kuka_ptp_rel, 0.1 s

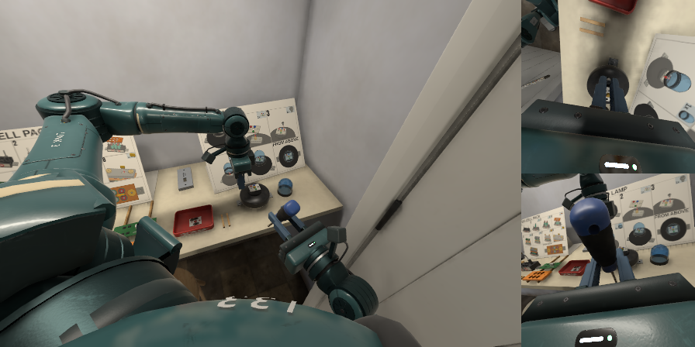R joints 6 8 -50 119 35 -28 -22, 345 154 140, 41 91 0, 91 -41 0, 27. L joints 105 69 -111 113 93 -82 4, 407 326 105, -1 0 -100, 62 78 0, 8. Torso joints 406. Base. Head 33 40. Camera 100 47 494, 64 42 -64, 55 -83 0

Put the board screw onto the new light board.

R: GRIP(0.0)
L: PTP_REL {A1 -0.58, A2 -3.50, A3 0.89, A4 -3.57, A5 1.00, A6 -0.13, A7 -0.16}
L: GRIP(5.5)
